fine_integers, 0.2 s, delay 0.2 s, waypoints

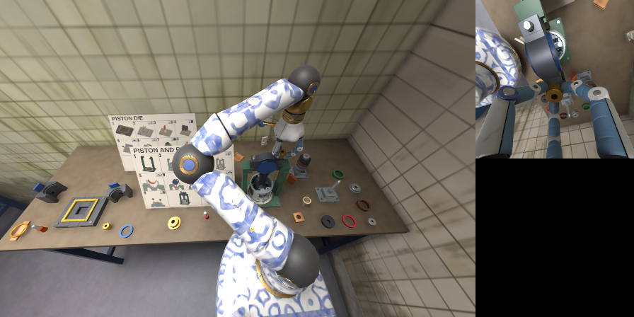R 381 -47 321, -1 -1 -100, 62 -78 0, 26, tips 0 -21 145, 18 11 145, -19 10 145. Base. Camera 16 145 752, 63 -5 -77, -8 -100 0
38089,-4714,32091,29576,10325,-243,2602,0,-2145,14462,1766,1066,14529,-1864,957,14537,0,0,0

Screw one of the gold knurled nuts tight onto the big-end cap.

38115,-4745,32121,26514,16699,-337,3473,0,-2364,14571,2076,1200,14629,-2072,1175,14615,31,-23,-1
